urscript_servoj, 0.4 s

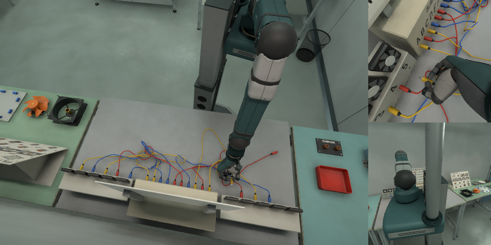R joints 79 66 96 -5 104, 199 -569 62, 66 -33 -67, -75 -20 -63, 1, tips 18 35 106, 19 55 109, 6 45 63. Torso joints 867. Base. Camera 68 -780 943, -19 40 -90, 92 39 -1
servoj([1.3795, 1.1546, 1.6714, -0.0919, 1.8217])
rq_move(253)
set_thumb([0.018, 0.035, 0.106])
set_index([0.019, 0.055, 0.109])
set_middle([0.006, 0.045, 0.063])
set_torso([0.867])
set_base([0.000, 0.000, 0.0000])

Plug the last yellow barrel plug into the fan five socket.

servoj([1.3907, 1.2380, 1.5224, 0.0057, 1.8731])
rq_move(255)
set_thumb([0.020, 0.048, 0.099])
set_index([0.021, 0.043, 0.099])
set_base([0.000, 0.000, -0.0001])
